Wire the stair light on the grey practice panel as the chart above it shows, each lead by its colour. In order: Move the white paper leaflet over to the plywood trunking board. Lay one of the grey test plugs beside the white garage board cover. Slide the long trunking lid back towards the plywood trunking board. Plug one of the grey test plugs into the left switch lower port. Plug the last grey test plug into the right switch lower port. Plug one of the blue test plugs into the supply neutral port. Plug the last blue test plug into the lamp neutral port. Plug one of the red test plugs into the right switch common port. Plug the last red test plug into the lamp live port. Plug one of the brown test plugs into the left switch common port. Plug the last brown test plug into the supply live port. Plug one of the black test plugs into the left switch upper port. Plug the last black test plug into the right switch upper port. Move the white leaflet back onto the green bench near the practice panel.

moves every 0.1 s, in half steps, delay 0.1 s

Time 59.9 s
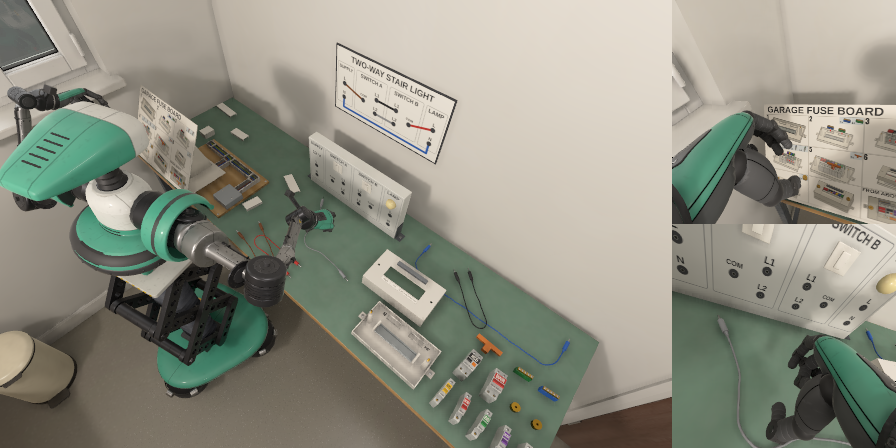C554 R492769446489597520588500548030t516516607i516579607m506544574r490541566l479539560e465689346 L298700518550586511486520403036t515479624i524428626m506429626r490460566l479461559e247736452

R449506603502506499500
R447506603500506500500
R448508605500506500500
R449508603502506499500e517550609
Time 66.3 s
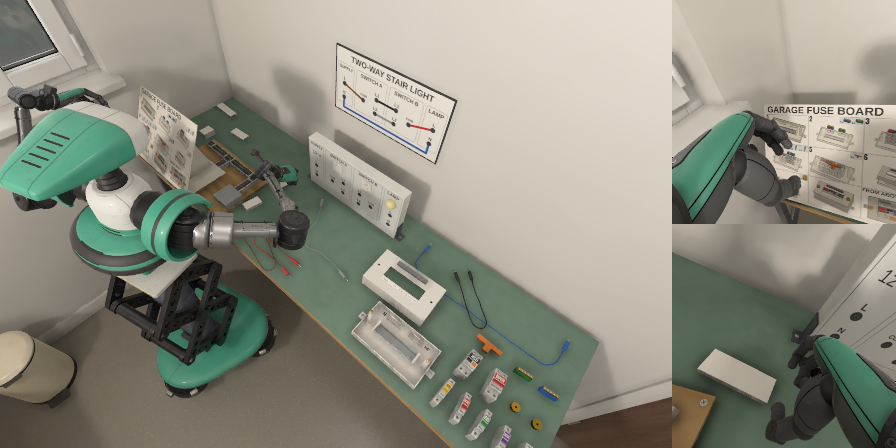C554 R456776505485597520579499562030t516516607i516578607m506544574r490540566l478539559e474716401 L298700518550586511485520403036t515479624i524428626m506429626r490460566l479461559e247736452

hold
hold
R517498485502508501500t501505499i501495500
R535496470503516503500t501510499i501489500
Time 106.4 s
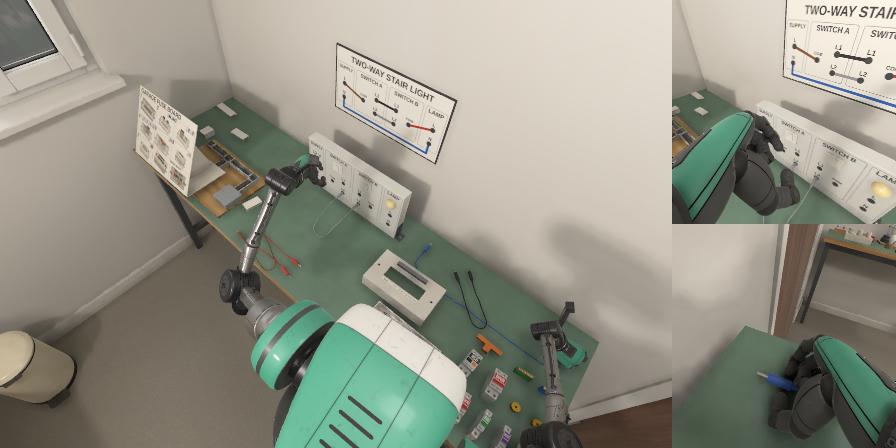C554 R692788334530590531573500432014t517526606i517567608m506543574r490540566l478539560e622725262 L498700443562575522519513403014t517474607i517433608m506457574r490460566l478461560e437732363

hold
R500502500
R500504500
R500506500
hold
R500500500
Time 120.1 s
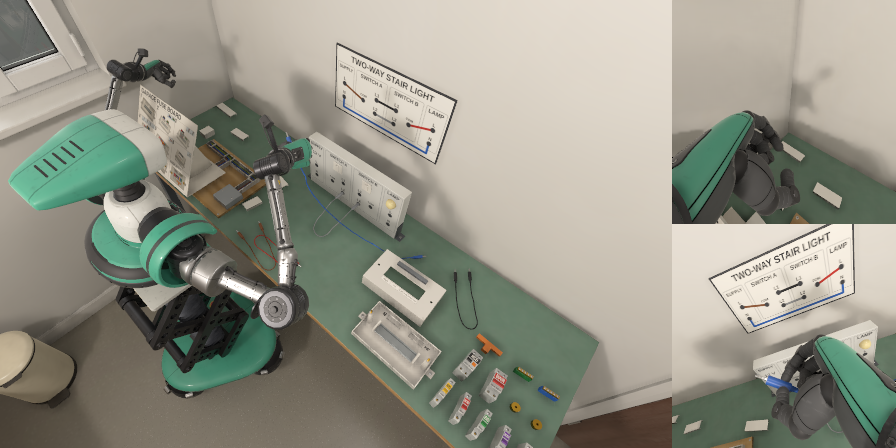C554 R474675449466556576593505537001t517534607i519555608m507545562r489543555l478542550e475694331 L351700572562575522518513403014t517474607i517433608m506457574r490460566l478461560e290732492

hold
hold
R494524508496504501500
R490552515492510502500t502505497i501495497
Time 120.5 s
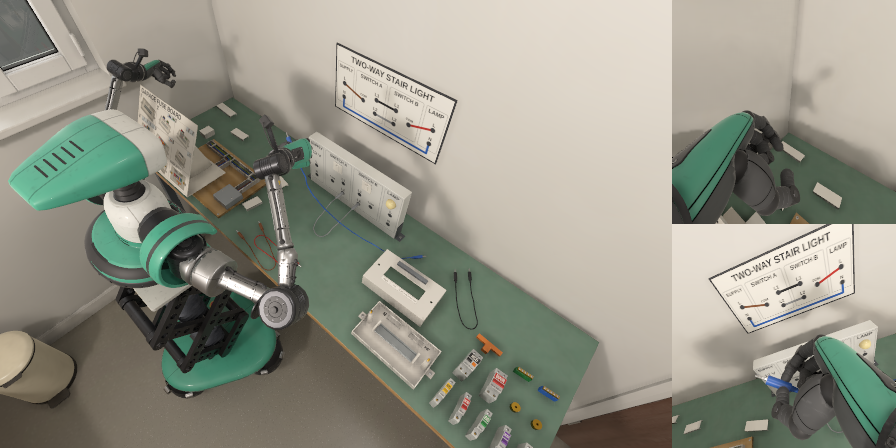C554 R474676449467556576593505537001t517534607i519555608m507545562r489543555l478542550e475694332 L350700572562575522518513403014t517474607i517433608m506457574r490460566l478461560e290732492

R484578525491516505500
R481592530487522506500
R478600533484526509500
R479602537484528511500t500506498i501494497
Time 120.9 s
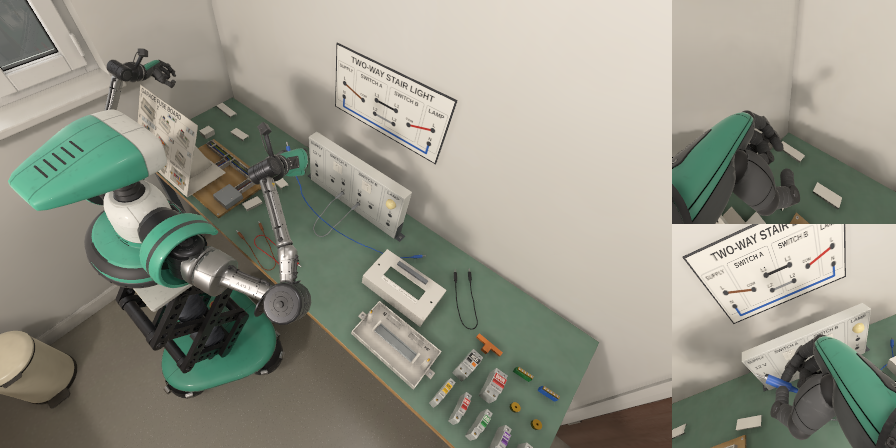C554 R471693455474562574596511524001t518534606i519555608m507545562r489543555l478542550e479698339 L350700572562575522518513403014t517474607i517433608m506457574r490460566l478461560e290732492

R479604537482530511500t500507497i501493496
R481602536481532513500t500506498i501494497e520532590
R481600538483534515500t501507497i501493496e513532594
R484598540483534515500t501508496e505536594
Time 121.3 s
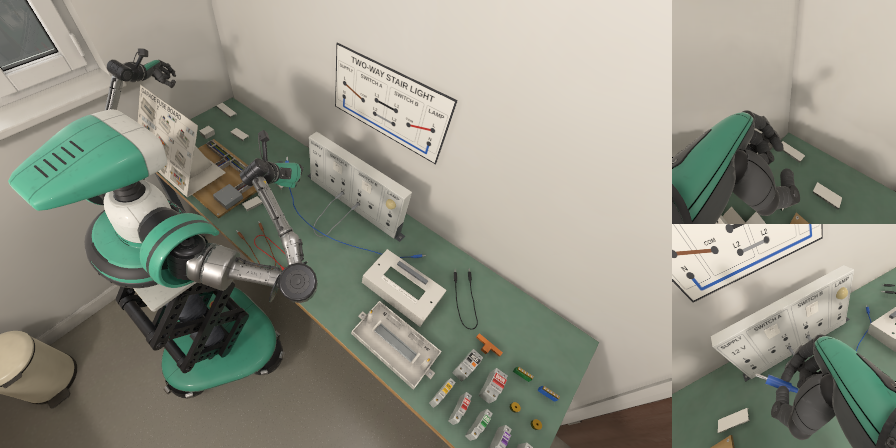C554 R467713461483568571598521503001t518534606i519555608m507545562r489543555l478542550e482704353 L351700572562575522518513403014t517474607i517433608m506457574r490460566l478461560e290732492

R484598542484534517500t502509496i502491495e497538594
R487596545486534518500t501508496i501492495
R492598546487534520500t501509496i502491495
R497596549489534520500t501510495i502490494
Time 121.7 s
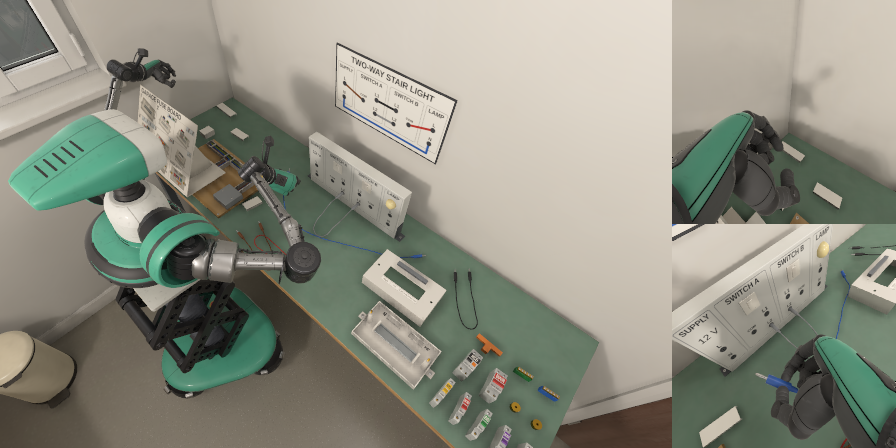C554 R464738472492575566590533473001t518535606i519555608m507545562r489543555l478542550e481715376 L350700572562575522518513403014t517474607i517433608m506457574r490460566l478461560e290732492

R504596553491532519500t501511494i502489493
R510592559493532521500e472534564
R522588565493530521500
R533580570495528518500t502511494
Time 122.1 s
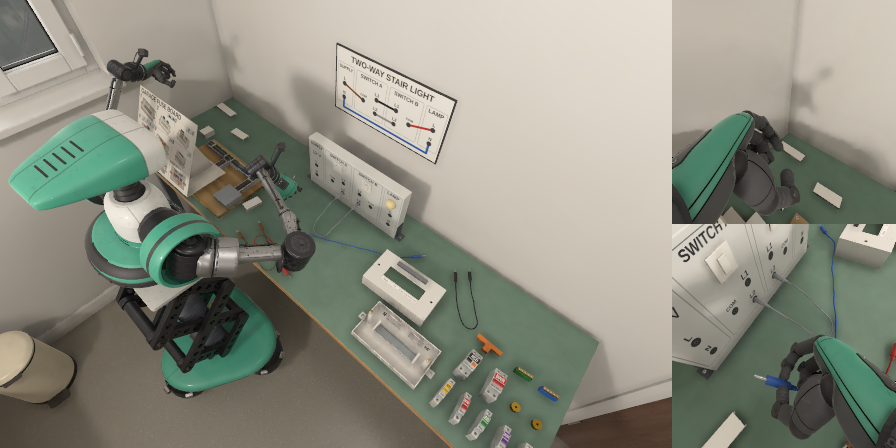C554 R465758483496579562575543450000t517535606i524554608m507545562r489543555l478542550e475723390 L350700572562575522518513403014t517474607i517433608m506457574r490460566l478461560e290732492

R544566569498524515500
R548550564499520513500
R545532552500512508500
R535516538503506503500t504511494e486490531
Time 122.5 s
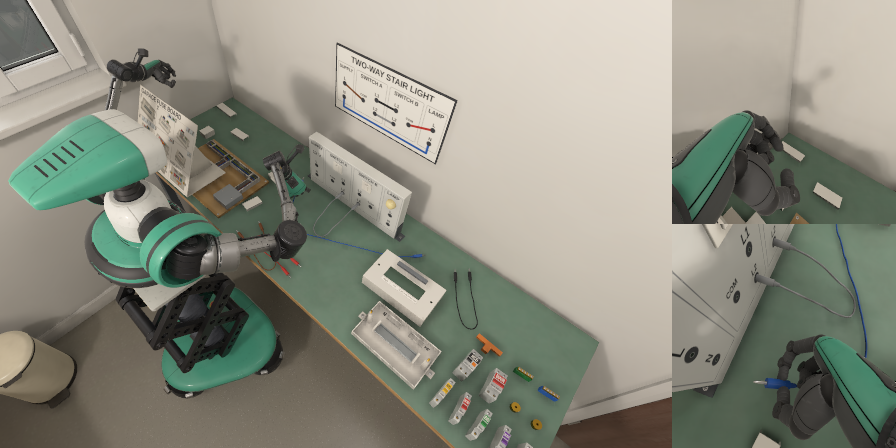C554 R474773497498580559560549437000t516535606i524554608m507545562r489543555l478542550e468725402 L351700572562575522518513403014t517474607i517433608m506457574r490460566l478461560e290732492

R522504521
hold
Rt505510495i497491494
Rt504507497i496494497
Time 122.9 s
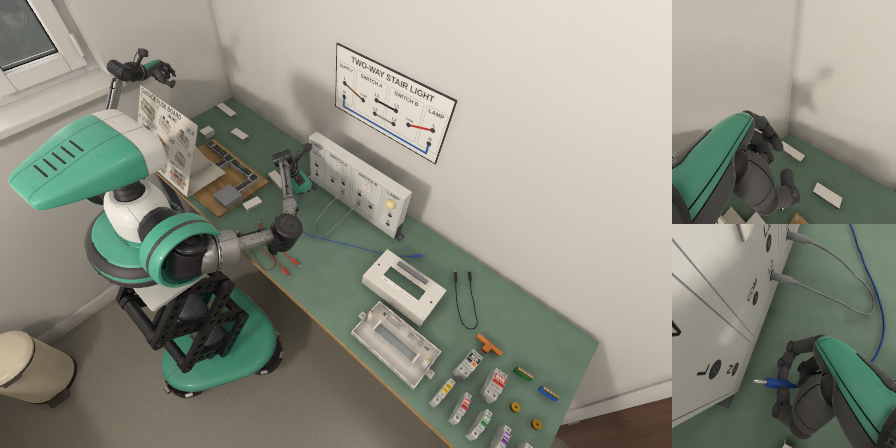C554 R477774501498580560559550436000t517535607i524554608m507545562r489543555l478542550e467724404 L351700572562575522518513403014t517474607i517433608m506457574r490460566l478461560e290731492

Rt503505497i495495497
Rt502506497
Ri499495497
hold
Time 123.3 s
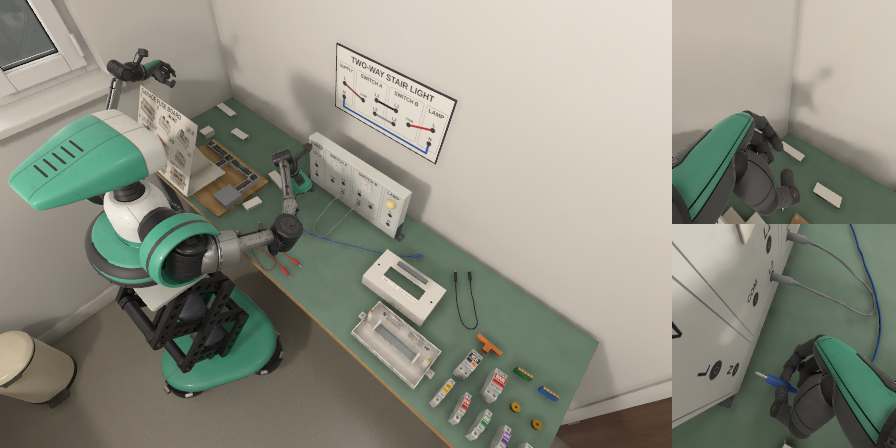C554 R477774501498579561559550437001t519534607i519555608m507545562r489543555l478542550e467724404 L351700572562575522518513403014t517474607i517433608m506457574r490460566l478461560e290732492

hold
R509504512498488501500
R518506522499480502500
R518504522501484502500
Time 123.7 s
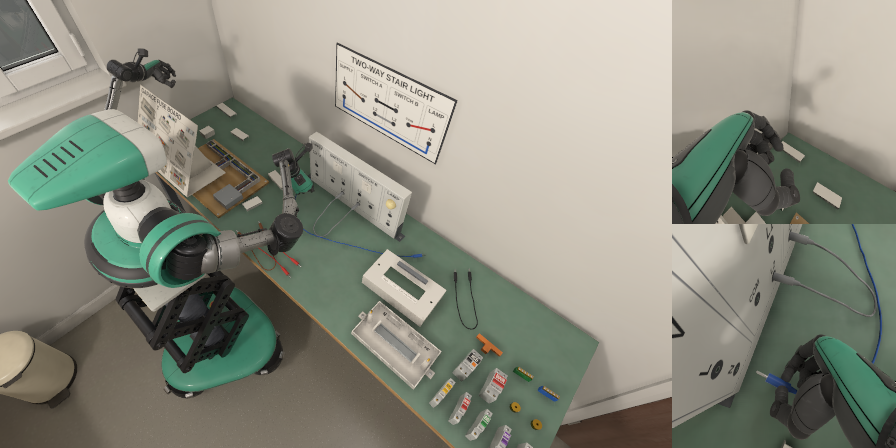C554 R478774502496580560561550438001t519534606i519555608m507545562r489543555l478542550e467724405 L350700572562575522518513403014t517474607i517433608m506457574r490460566l478461560e290732492

R512500513
R506498509
R506498507
R506498507
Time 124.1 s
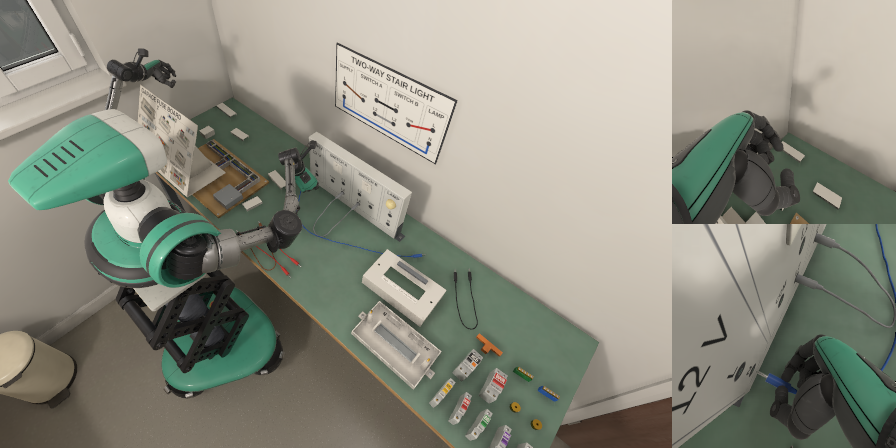C554 R481775506491580560565550443001t519534606i519555608m507545562r489543555l478542550e466723407 L351700572562575522518513403014t517474607i517433608m506457574r490460566l478461560e290731492

R506500507
R506500507
R505500505
hold
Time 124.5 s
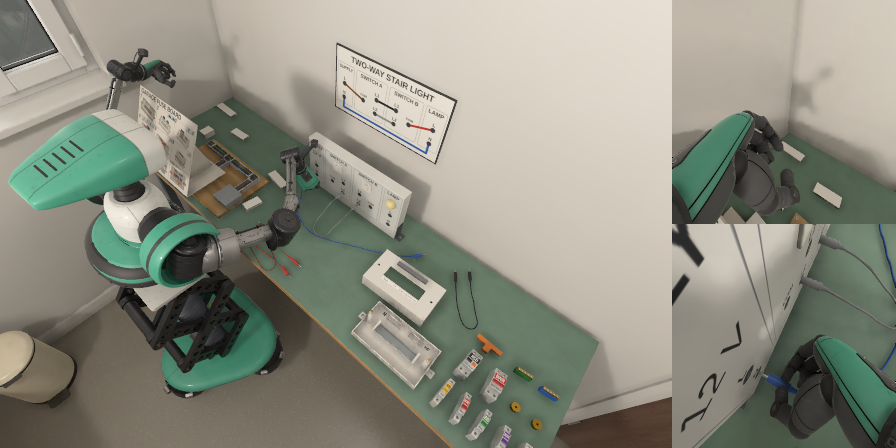C554 R482775507491580560565550443001t518534606i519555608m507545562r489543555l478542550e465722408 L350700572562575522518513403014t517474607i517433608m506457574r490460566l478461560e290731492

R502498501t501507497i501494497
Rt501508496i501493496
Rt501509496i501492496
R502498501t502512494i502489493m500500501r500500501l500500501
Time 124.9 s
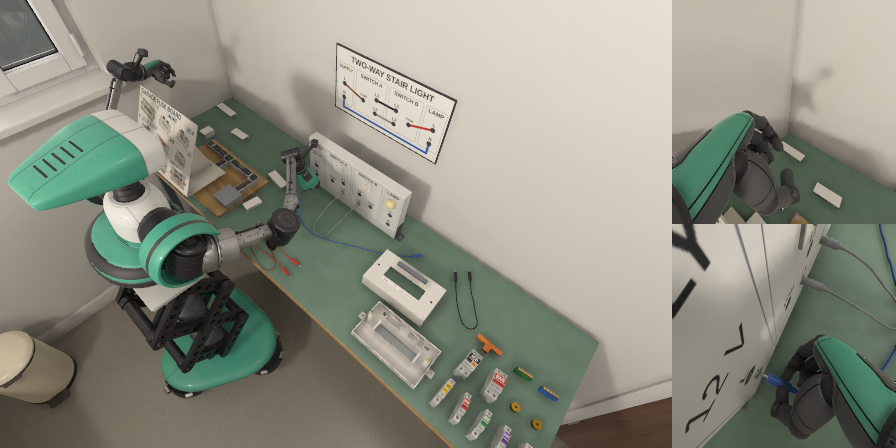C554 R482775507491580560565550443001t518535606i519555608m507545562r489543555l478542550e465722408 L350700572562575522518513403014t517474607i517433608m506457574r490460566l478461560e290731492

R507496504501502498500t503520488i504482487
R510492508505504495500t504526482i505476480
R511490511507504494500i503475478
R514494513507504494500
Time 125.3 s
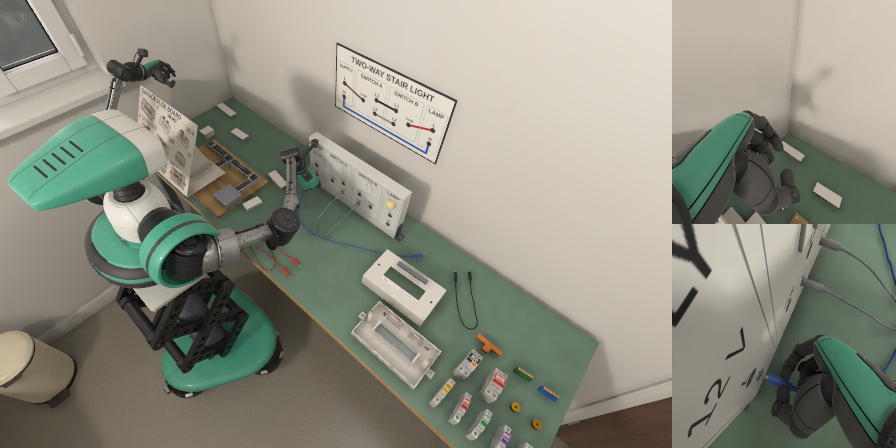C554 R483774508494579562565550443000t517536606i519556609m507545563r490543557l478542551e465722409 L350700572562575522518513403014t517474607i517433608m506457574r490460566l478461560e290731492

R513496511i506475479r500500499
R516496512m500500499
R516496514
R514496513
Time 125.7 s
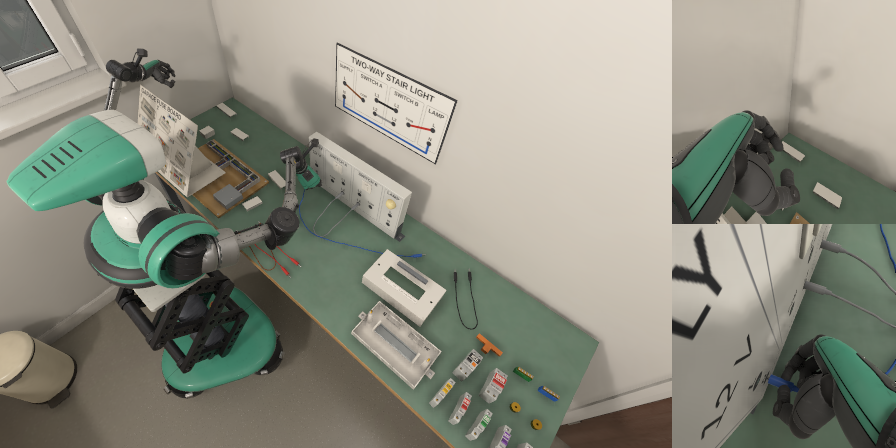C554 R485774509496578563565550443000t517536606i518556609m507545563r490543556l478542551e464722410 L350700571562575522518513403014t517474607i517433608m506457574r490460566l478461560e290731492

R511496509
hold
hold
R505498505
R500498500
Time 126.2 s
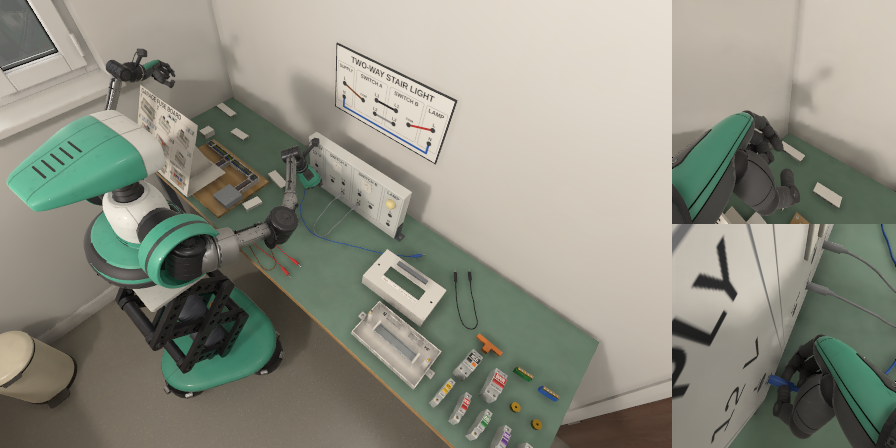C554 R485774509496578563565550443000t517536606i518556609m507545562r490543556l478542551e464722410 L350700571562575522518513403014t517474607i517433608m506457574r490460566l478461560e290731492

R499498496
R497498497
hold
Rt503522485i505477483r500501499l501500499
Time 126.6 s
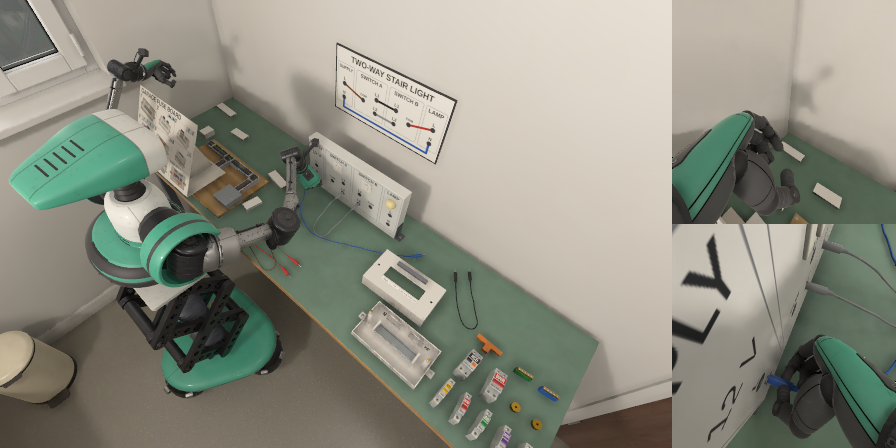C554 R485774509496577563565550443000t518536606i518556609m507545562r490543556l478542551e464722409 L351700572562575522518513403014t517474607i517433608m506457574r490460566l478461560e290731492

Rt502521486i505478484
Rt503523483i506477481
Rt502519487i504480485
Rt501507496i502492496
Rt500499500i500501500
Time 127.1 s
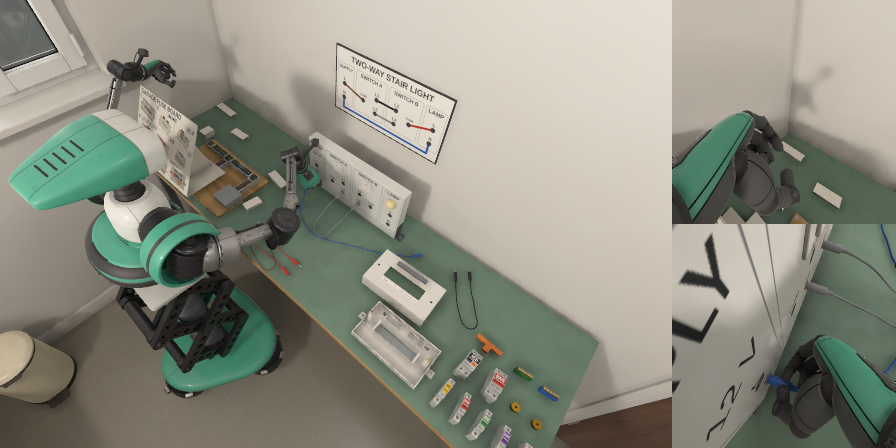C554 R485774509496577563565550443000t518536606i519556609m507545562r490543555l478542550e464722409 L351700572562575522518513403014t517474607i517433608m506457574r490460566l478461560e290731492

Rt500498500
Rt500498500i499502499
Rt500498500i500502500
Rt500495500i499506499m500499502r500499502l500499501
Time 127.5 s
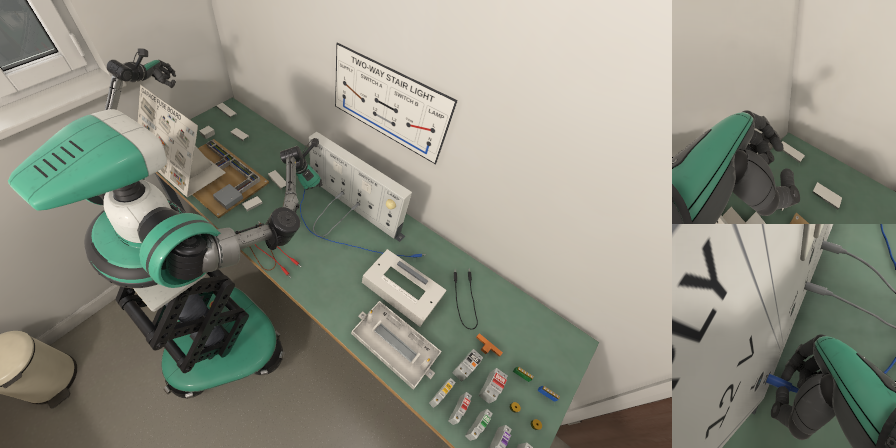C554 R485774509496577563565550443003t518534606i518558609m507545562r490543555l478542550e464722409 L351700572562575522518513403014t517474607i517433608m506457574r490460566l478461560e290731492

Rt500491501i499510498m500499506r500498504l500498505
Rt500494501i499507499r500497505l500499504
Rt500498500m500500506r500499506l500500504
R501498496m500500506r500499503l501499504
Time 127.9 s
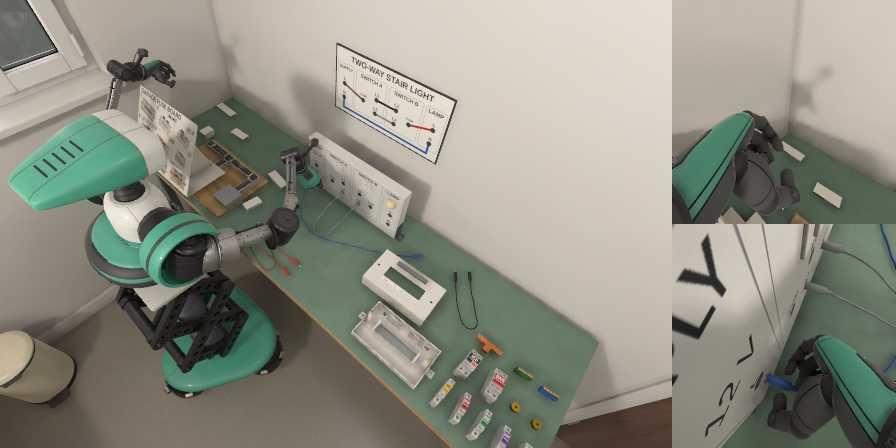C554 R484774509496577563565550443015t517526607i517567608m507544568r490541560l478540554e464722409 L350700572562575522518513403014t517474607i517433608m506457574r490460566l478461560e290732492

R495484481r500500502
R490470463r500500502l501499503e529494463
R483458446497492497500m499500501r500500502
R476450436494484493500r500500502
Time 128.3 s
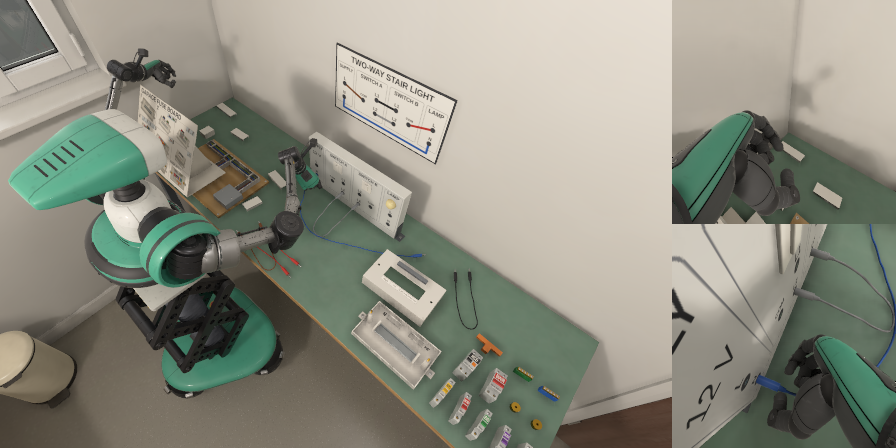C554 R483769502496578563567549444014t518527607i517567608m506544573r490540564l479539559e470722402 L351700572562575522518513403014t517474607i517433608m506457574r490460566l478461560e290732492

R468446430494474491500r500500502
R464448429493468489500m500500501
R462450429492466486500e531478438
R460452430492464486500e527474441
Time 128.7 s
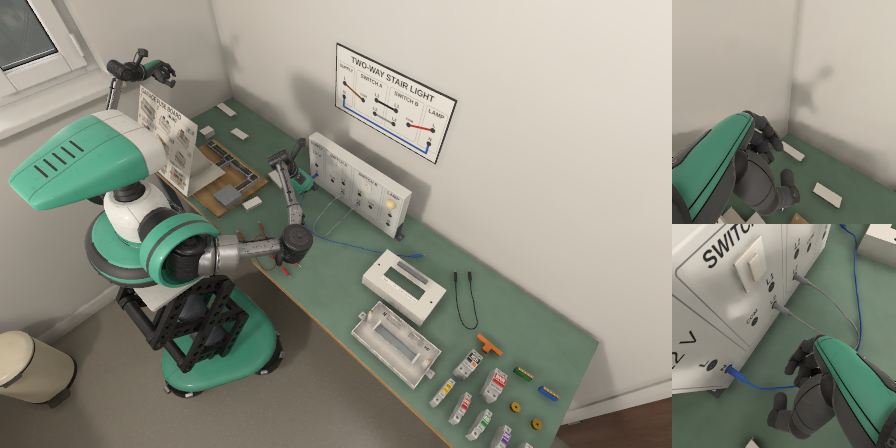C554 R476759489490580559579542455014t518527607i517567608m506544574r490540566l479539559e475720391 L351700572562575522518513403014t517474607i517433608m506457574r490460566l478461560e290732492

R460452430492464486500e523476440
R460454430494464485500e519478441
R462454436496468486500e516478444
R465460441495474489500e512480453
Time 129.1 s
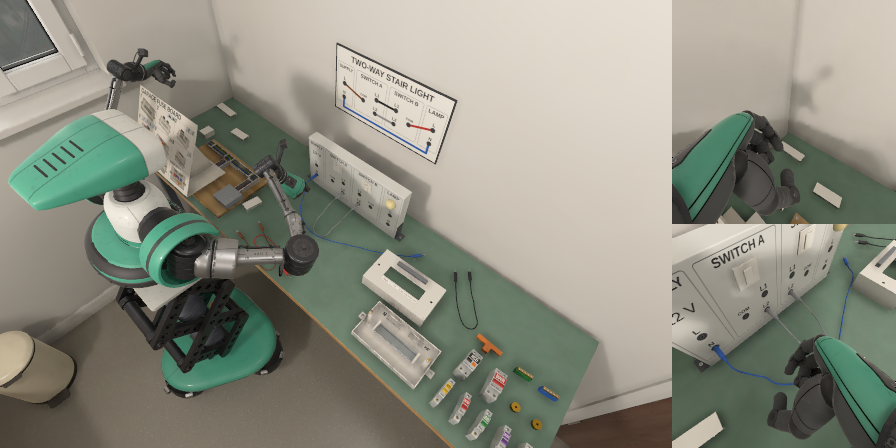C554 R467748472486584552593530478014t518527607i517568608m506544574r490540566l479539559e481714376 L351700572562575522518513403014t517474607i517433608m506457574r490460566l478461560e290732492

R473466453496480493500e508482462
R480476466499488496500
R489488482499494498500
R496496493
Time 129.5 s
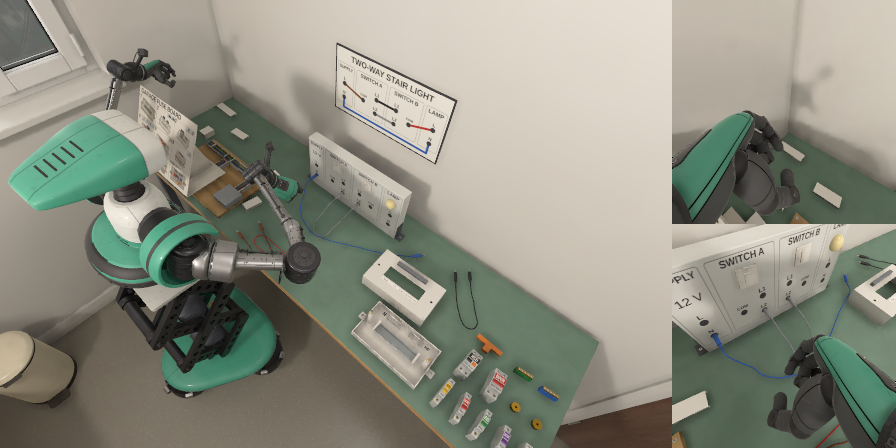C554 R463742465484586549596526486014t518527607i517568608m506544574r490540566l479539559e482711370 L350700572562575522518513403014t517474607i517433608m506457574r490460566l478461560e290732492

hold
hold
hold
B500497500
B500492500
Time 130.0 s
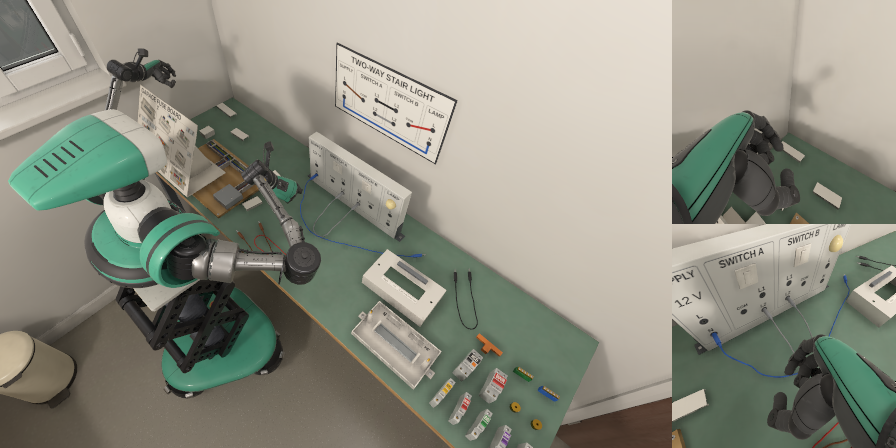C554 R463742465484586549596526487014t518527607i517568608m506544574r490540566l479539559e482711369 L351700572562575522518513403014t517474607i517433608m506457574r490460566l478461560e290732492

R502500499 B500486500
B500480500
B499474501
B499469501
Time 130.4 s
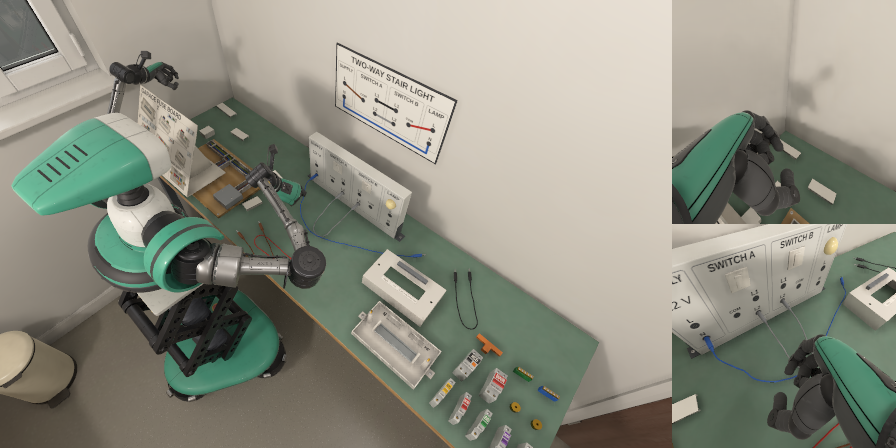C554 R467742460484586549596525487014t518527607i517568608m506544574r490540566l479539559e486711366 L355700567562575522518513403014t517474607i517433608m506457574r490460566l478461560e294732488

B500464501
B500459501
B499455501
B499451501
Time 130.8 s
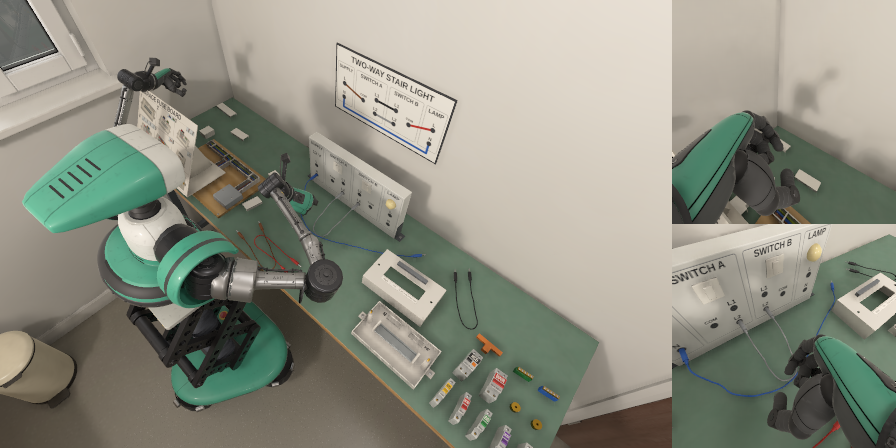C554 R480742448484586549596525487014t518527607i517568608m506544574r490540566l479539559e501711352 L368700554562575522519513403014t517474607i517433608m506457574r490460566l478461560e308732474

B499447501
B499444501
B499441501
B500438501
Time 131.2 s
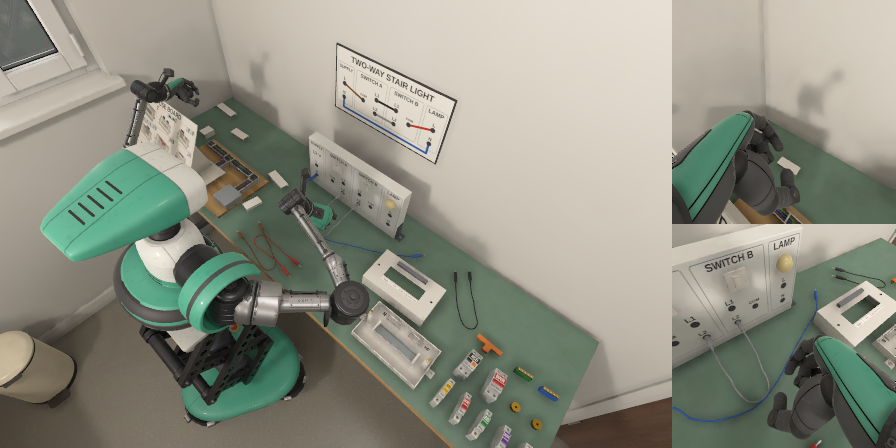C554 R495742433484586549596525487014t518527607i517568608m506544574r490540566l479539559e513711340 L382700540562575522519513403014t517474607i517433608m506457574r490460566l478461560e320732462

B499436501
B499435501
B499434501
B499433501
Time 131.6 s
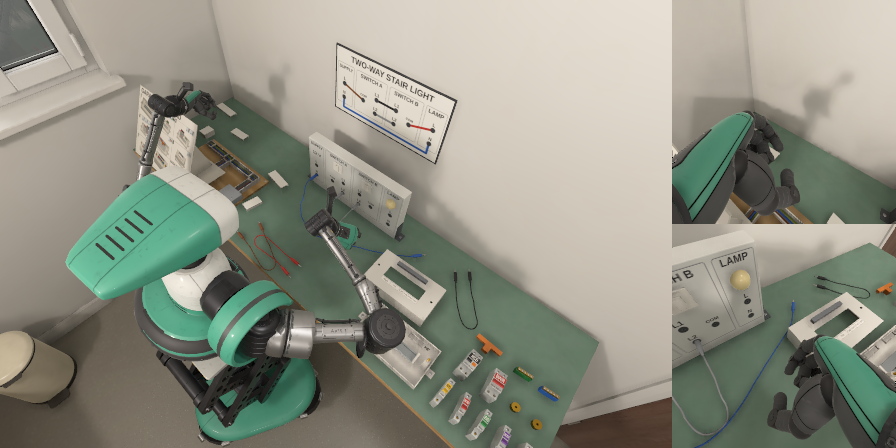C554 R517742412483586549596526488014t518527607i517568608m506544574r490540566l479539559e538711317 L404700518562575523519513403014t517474607i517433608m506457574r490460566l478461560e344732438

B499434501
B499435501
B499436502
B499437502
